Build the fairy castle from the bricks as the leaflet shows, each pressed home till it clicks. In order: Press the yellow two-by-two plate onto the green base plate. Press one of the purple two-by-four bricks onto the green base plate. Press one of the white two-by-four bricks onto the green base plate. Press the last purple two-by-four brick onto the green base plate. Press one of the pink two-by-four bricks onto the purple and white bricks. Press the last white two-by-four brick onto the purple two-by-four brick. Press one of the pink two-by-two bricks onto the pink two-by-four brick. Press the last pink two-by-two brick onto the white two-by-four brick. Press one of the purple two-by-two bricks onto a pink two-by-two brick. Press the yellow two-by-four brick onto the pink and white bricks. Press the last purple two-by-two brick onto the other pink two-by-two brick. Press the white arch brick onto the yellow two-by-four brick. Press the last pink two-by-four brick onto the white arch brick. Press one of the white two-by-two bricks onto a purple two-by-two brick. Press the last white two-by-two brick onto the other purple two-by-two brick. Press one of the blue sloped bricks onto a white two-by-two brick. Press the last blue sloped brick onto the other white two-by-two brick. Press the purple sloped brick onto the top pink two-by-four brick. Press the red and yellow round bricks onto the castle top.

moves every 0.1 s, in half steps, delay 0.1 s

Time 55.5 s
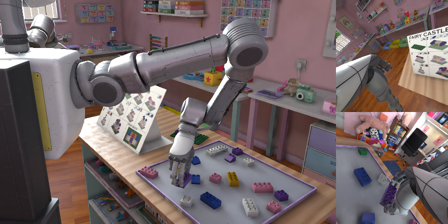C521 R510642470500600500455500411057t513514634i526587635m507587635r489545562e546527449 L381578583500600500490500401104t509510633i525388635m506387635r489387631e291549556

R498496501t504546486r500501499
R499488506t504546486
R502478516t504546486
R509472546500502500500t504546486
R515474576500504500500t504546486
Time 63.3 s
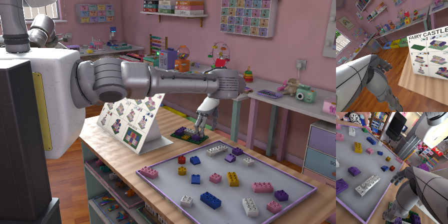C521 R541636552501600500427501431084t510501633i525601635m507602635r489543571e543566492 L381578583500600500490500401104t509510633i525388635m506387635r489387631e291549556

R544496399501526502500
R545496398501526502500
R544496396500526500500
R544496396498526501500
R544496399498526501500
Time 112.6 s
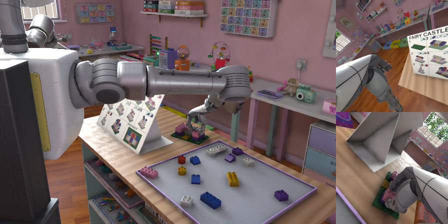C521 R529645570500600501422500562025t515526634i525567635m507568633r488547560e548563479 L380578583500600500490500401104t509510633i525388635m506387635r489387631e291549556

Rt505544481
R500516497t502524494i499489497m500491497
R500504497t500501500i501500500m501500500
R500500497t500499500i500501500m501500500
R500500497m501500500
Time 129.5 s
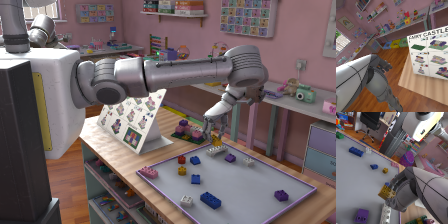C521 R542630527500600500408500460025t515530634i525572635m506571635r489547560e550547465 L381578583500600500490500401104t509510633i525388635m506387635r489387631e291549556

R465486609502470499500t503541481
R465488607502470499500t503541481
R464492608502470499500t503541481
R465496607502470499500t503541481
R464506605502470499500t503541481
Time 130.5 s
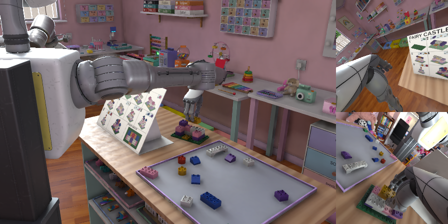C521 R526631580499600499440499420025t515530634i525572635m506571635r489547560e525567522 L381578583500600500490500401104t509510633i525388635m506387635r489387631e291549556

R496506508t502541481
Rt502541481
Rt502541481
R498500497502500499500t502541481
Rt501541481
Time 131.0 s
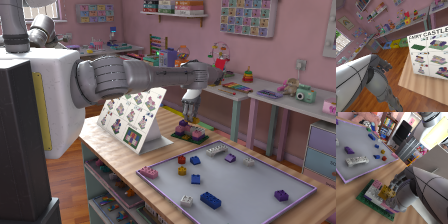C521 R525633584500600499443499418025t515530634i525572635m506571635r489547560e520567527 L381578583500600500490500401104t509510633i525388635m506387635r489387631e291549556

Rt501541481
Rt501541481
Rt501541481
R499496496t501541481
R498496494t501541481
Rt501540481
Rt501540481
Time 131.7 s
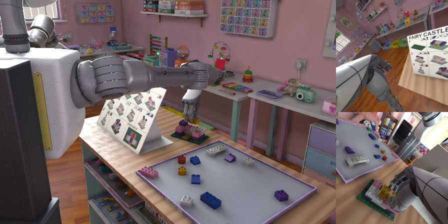C521 R525633584500600500443500418025t515530634i525572635m506571635r489547560e521567527 L381578583500600500490500401104t509510633i525388635m506387635r489387631e291549556

Rt500540482
Rt500540482
R498500497500498500500t500540482
R498506494500496500500t500541482
R498512494500496500500t500541482
R499516496t500540482
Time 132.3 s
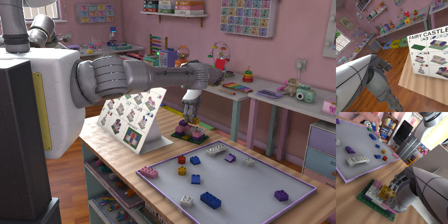C521 R525634583500600500444500417025t515530634i525572635m506571635r489547560e521568527 L381578583500600500490500401104t509510633i525388635m506387635r489387631e291549556

R498516497t500540482
R494514499t500540482
R494512499t499540482
R496508498t499540482
R498504497t499540482
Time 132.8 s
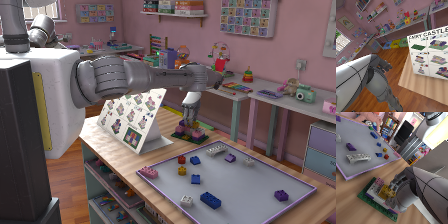C521 R525639583500600500444500417025t515530634i525572635m506571635r489547560e519570528 L381578583500600500490500401104t509510633i525388635m506387635r489387631e291549556

Rt499540482
Rt499540482
Rt499541482
Rt499540482
R498506497t499540482
R496516495t499540482
R496524495t498540482
R498532497t498541482i498480493m500480491
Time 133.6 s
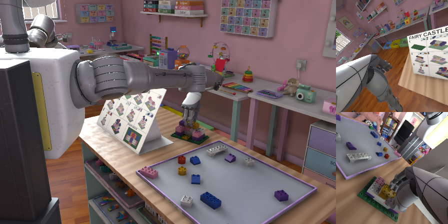C521 R525639583500600500444500417025t515530634i525571635m506571635r489547560e519571528 L380578583500600500490500401104t509510633i525388635m506387635r489387631e291549556

R498534497t505543481
Rt505543481
Rt505543481
Rt505543481
Rt505543481
R498520497t502523493i499490497m499490496
R498506497t500500499i500499500m500499500
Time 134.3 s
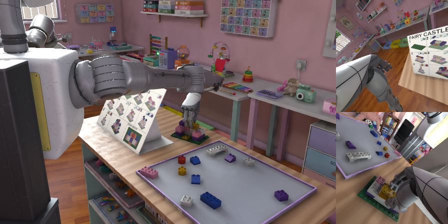C521 R525641583500600500444500417025t515529634i525570634m507570634r489547560e518572529 L380578583500600500490500401104t509510633i525388635m506387635r489387631e291549556

R498500497t500499500i500501500m500501500
R498498497
Rt500500501
Rt500499500i500501500m500501500
R499492496t499496499i500505500m500504500
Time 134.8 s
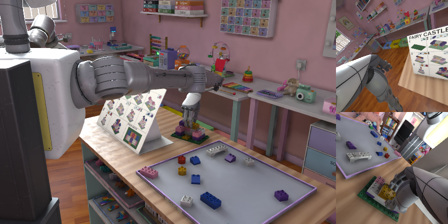C521 R525640583500600500444500417029t515527634i525573635m507572634r489547560e519571528 L381578583500600500490500401104t509510633i525388635m506387635r489387631e291549556

R498480497t499492500i500511501m500510501r500498505
R500460493t498490500i500512501m500512501
R504444485t499493501r500499506
R513444465500506500500i500503500r500499506
R527456437500510500500
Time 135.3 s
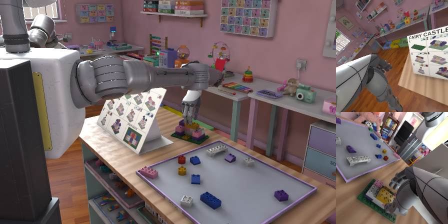C521 R526634582500600500444500417052t513517634i525585636m507584635r489545565e522567525 L381578583500600500490500401104t509510633i525388635m506387635r489387631e291549556

R542474413500514500500t500501500i500499500r500499504
R551486401500516500500r500499502
R553494397500518503500
R551498396500518503500
R551500396498518501500
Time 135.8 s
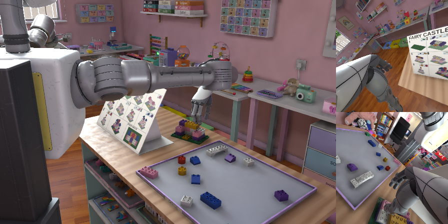C521 R537627562501600501435501424052t513516634i525585635m507585635r489544571e540561502 L381578583500600500490500401104t509510633i525388635m506387635r489387631e291549556

R551502396498516501500
R550506397498516501500
R550508397500516500500
R551506399500516500500
R551506399500516500500
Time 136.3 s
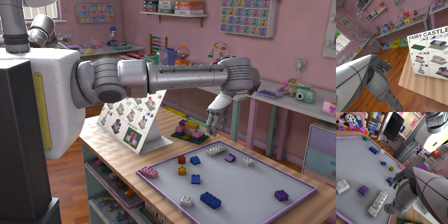C521 R551629535500600500424500435052t513517634i525585636m507585635r489543571e549554477 L381578583500600500490500401104t509510633i525388635m506387635r489387631e291549556

R551506399498518501500
R550506397498518501500
R550506397500516500500
R551506396500516500500
R551506399500516500500
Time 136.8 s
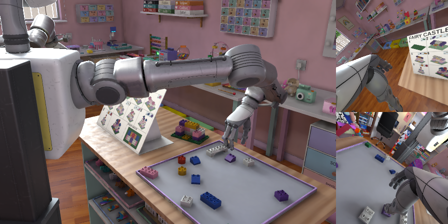C521 R565631509500600500415500448052t513517634i525585636m507585635r489543571e550543459 L381578583500600500490500401104t509510633i525388635m506387635r489387631e291549556

R549506400500516500500
R551506399499516498500
R551506399499516498500
R549512400500516500500
R547518404500516500500
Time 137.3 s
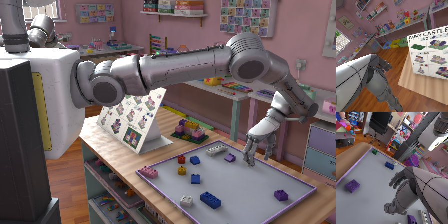C521 R579633482500600500408500461052t513517634i525585636m507585635r489543571e548536450 L381578583500600500490500401104t509510633i525388635m506387635r489387631e291549556

R542526413499514498500
R536528428499510498500
R523524447499506498500
R513516468500504497500
R507508482500504497500
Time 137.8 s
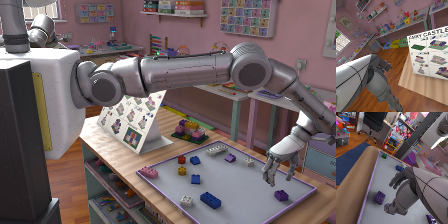C521 R589639462499600500404499472052t513517634i525585636m507585635r489543571e549541447 L381578583500600500490500401104t509510633i525388635m506387635r489387631e291549556

R501502492
hold
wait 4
R497498500
hold
R497498500
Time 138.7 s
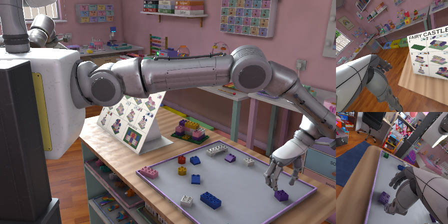C521 R591641460500600500404500473052t513517634i525585636m507585635r489543571e549542447 L381578583500600500490500401104t509510633i525388635m506387635r489387631e291549556

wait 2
R496510498t501503500i500496500m500497500e503512508
R498524497t501505500i500495500m500495500
R499534498t501505500i500495500
R499534496t501504500i500495500m500495500
R498526497t501504500i500495500m500495500
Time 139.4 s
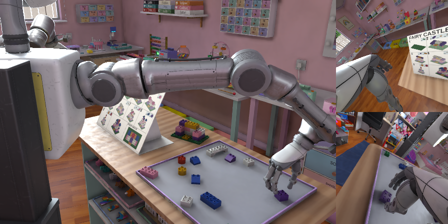C521 R590645460500600500404500473043t514521634i525580636m507581635r489543571e550546448 L381578583500600500490500401104t509510633i525388635m506387635r489387631e291549556

R496514498t501504500i500495500m500495500
Rt501504500i500495500m500495500
Rt501504500i500495500m500495500
Rt501504500i500495500m500495500
R499498498t500499500i500497500m500495500
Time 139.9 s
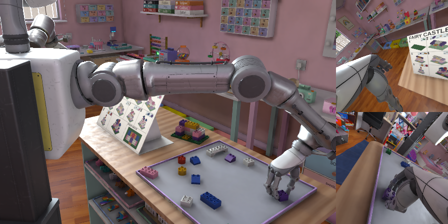C521 R590650460500600500404500473030t515526634i525572636m507573635r489543571e550549448 L381578583500600500490500401104t509510633i525388635m506387635r489387631e290549556

Rt501507499i500496499m499497499
Rt502525493i498488496m499490496r500500497
R499496498t505541484i497481493m499484492
R499492498t505544480i497479492m499481491r500500497
R498482497t505544480i497477491m499480490r500500497
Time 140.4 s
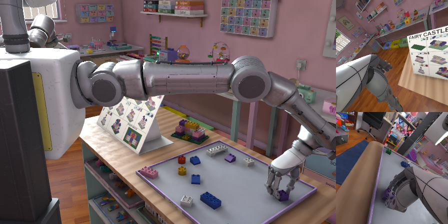C521 R590650460500600500404500473026t515528634i525570635m507570635r489544569e550550448 L381578583500600500490500401104t509510633i525388635m506387635r489387631e291549556

R496472498t505543481r500500497
R496464498t505543481r500500497
R497460500t505543480m499480491r500501497
R499472498t505543480r500501497
Rt505543480r500501497
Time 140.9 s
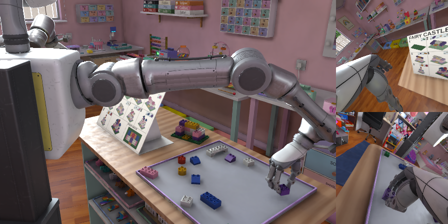C521 R590643460500600500404500473025t515529634i525570635m507570635r489544564e549543447 L381578583500600500490500401104t509510633i525388635m506387635r489387631e291549556

Rt505543480
Rt505543480r500501498
R497496500t505543480
R494486505t505543480r500502499
R488474517500498500500t505543480
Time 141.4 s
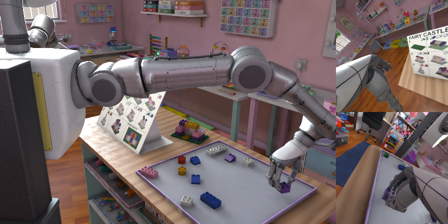C521 R591642460500600500404500473025t515529634i525570635m507570635r489545561e549543447 L381578583500600500490500401104t509510633i525388635m506387635r489387631e291549556

R476466541500492500500t505543480
R464464568500488500500t504543480
R456472588500486500500t504543480
R452480599501484502500t504543480
R449486601501482502500t504543480
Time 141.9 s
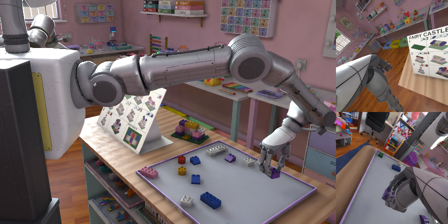C521 R584635474501600500406501466025t515529634i525570635m507570635r489547560e548536449 L381578583500600500490500401104t509510633i525388635m506387635r489387631e291549556

R449488601501482502500t504543480
R449488601500484500500t504543480
R447488603500484500500t504543480
R447488603501484502500t504543481
R449488601501484502500t504543481
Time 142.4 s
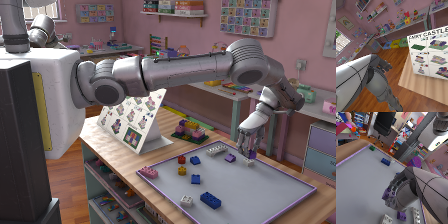C521 R571632501500600500413500452025t515529634i525570635m507570635r489547560e550541456 L381578583500600500490500401104t509510633i525388635m506387635r489387631e291549556

R449488601500482500500t504543480
R449488601500482500500t504543480e496538574
R449488601500484500500t504543480
R448488600500484500500t504543481
R448490600500482500500t504543481
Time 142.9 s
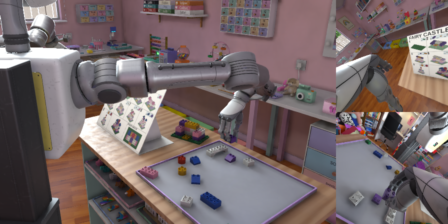C521 R558629528500600500421500439025t515529634i525570635m507570635r489547560e549551473 L381578583500600500490500401104t509510633i525388635m506387635r489387631e291549556

R449488601502482499500t504543481
R449490601502484499500t504543481
R446492601502484499500t504543481
R448502600500482500500t504543481
R451512595502484499500t504543481
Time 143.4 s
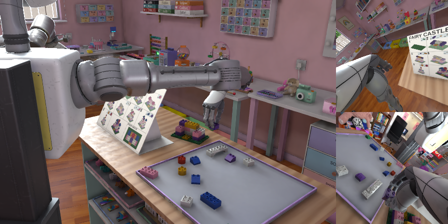C521 R545627555500600500432500427025t515529634i525570635m507570635r489547560e542560497 L381578583500600500490500401104t509510633i525388635m506387635r489387631e291549556

R458518580502486499500t504543481
R466520561502488499500t504543481
R477516540502492499500t503543481
R486510521t503543481
R493504508t503543481
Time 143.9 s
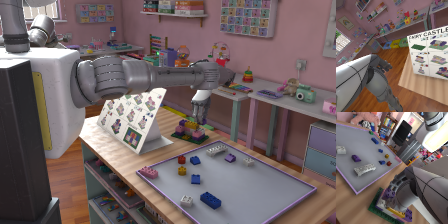C521 R535632575499600500441499419025t515529634i525570635m507570635r489547560e528566519 L381578583500600500490500401104t509510633i525388635m506387635r489387631e291549556

Rt503543481
Rt503543481
R498498497t503543481
R498498497500498500500t503543481
Rt503543481
Rt503543481
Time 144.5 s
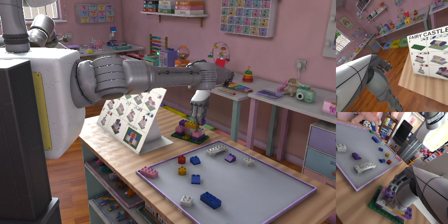C521 R535633576500600500441500419025t515529634i525570635m507570635r489547560e527566520 L381578583500600500490500401104t509510633i525388635m506387635r489387631e291549556

R496498498t503543481
Rt503543481
R498500497t503543481
R499506496t503543481
R499512496500502500500t503543481
R499518498t503543481
R497518500t503543481
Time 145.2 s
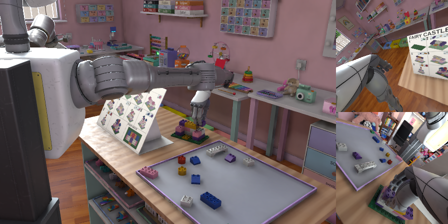C521 R535635576500600500441500419025t515529634i525570635m507570635r489547560e526567521 L381578583500600500490500401104t509510633i525388635m506387635r489387631e291549556

R494516499t503543481
R493510498t503543481
R495508496t503543481
R498504497t503543481
Rt503543481i498478492
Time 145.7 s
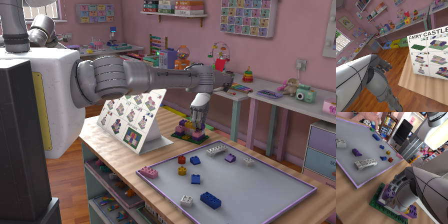C521 R535639577500600500441500419025t515529634i525570635m507570635r489547560e525570522 L381578583500600500490500401104t509510633i525388635m506387635r489387631e291549556

Rt502543481
Rt502543481
Rt502543480
Rt503543480
R498504497t503543481
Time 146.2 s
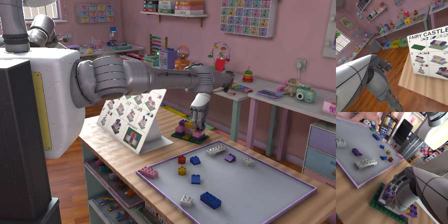C521 R535639577500600500441500419025t515529634i527570635m508570635r489547560e525570522 L381578583500600500490500401104t509510633i525388635m506387635r489387631e291549556

R498512497t503543481
R498520497t503543481
R498526497t503543480
R498524497t505543480i495478492
R498524497t505543480
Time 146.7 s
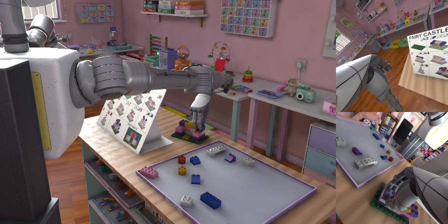C521 R535640577500600500441500419025t515529634i527569635m508570635r489547560e524571523 L380578583500600500490500401104t509510633i525388635m506387635r489387631e291549556

Rt505543480
Rt505543480
Rt505543480
R498516497t502523493i498488496m499489496
R498504497t500500501i500499500m500499500
R498498497t500499500i500501500m500501500
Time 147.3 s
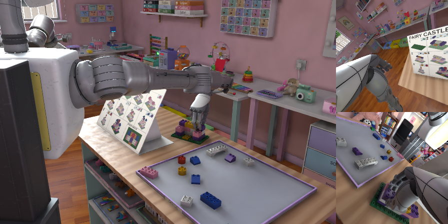C521 R535640577500600500441500419026t515528634i526569635m508570634r489547560e523571523 L380578583500600500490500401104t509510633i525388635m506387635r489387631e291549556

hold
Ri500501500m500501500
Rt500500499i500501500
R498492497t499496500i500505500m500505500
R498480497t499493500i500509500m499510500r500498505
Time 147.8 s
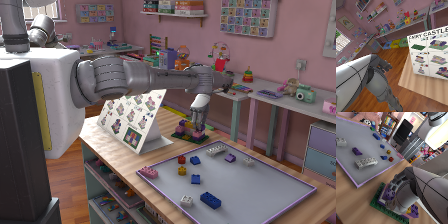C521 R535640577500600500441500419030t514525633i526572635m508572635r489547560e524570522 L381578583500600500490500401104t509510633i525388635m506387635r489387631e291549556

R496464495t499491500i500510500m499511500
R498448491t499491500i500511500m499511500r500499506
R506446475500506500500t499492500i499510500m500510501r500499506
R516456448500514500500t499491500i499511500m500511500r500499505
R526470422500520500500t498490500i500511500m500511500
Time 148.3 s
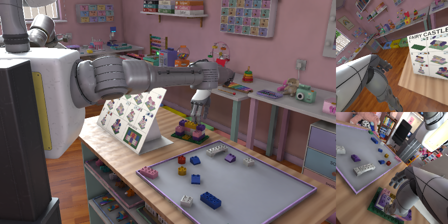C521 R536630574500600500439500421059t512513634i526588635m507589635r489544569e529565518 L380578583500600500490500401104t509510633i525388635m506387635r489387631e291549556

R534482406500524500500t498489500i500511500m500511500r500499502
R533494405500524500500t498489500i500511500m500511500
R529506410498522501500t498490500i500510500m500511500
R525522421500520503500t498490500i500509500m500511500
R524542426500518503500t499492499i500508499
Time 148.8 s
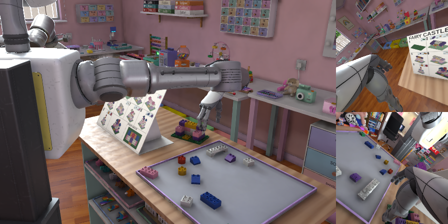C521 R544629551501600500425500434095t510496634i526607636m507607635r489543571e544560494 L381578583500600500490500401104t509510633i525388635m506387635r489387631e291549556

R523550435500516500500i500504499
R519546445500514500500
R513532460500510500500
R505520474500506500500
R502510486
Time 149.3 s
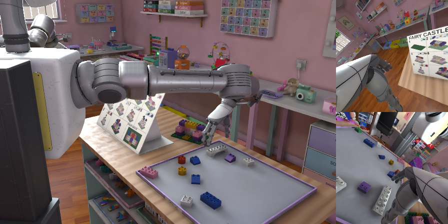C521 R549640538500600500417500444104t509490633i526612635m507613635r489543571e548561480 L381578583500600500490500401104t509510633i525388635m506387635r489387631e291549556

R500504493500502500500
hold
hold
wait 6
R497510500
R496524501500498500500
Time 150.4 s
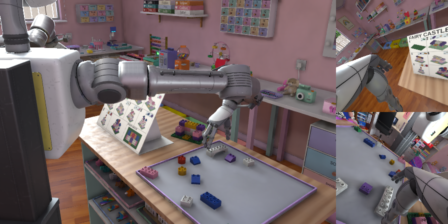C521 R550641536500600500416500445104t509490633i526612635m507613635r489543571e548561479 L381578583500600500490500401104t509510633i525388635m506387635r489387631e291549556

R494534499
R496536498
R498526497
R497512500
R497502500
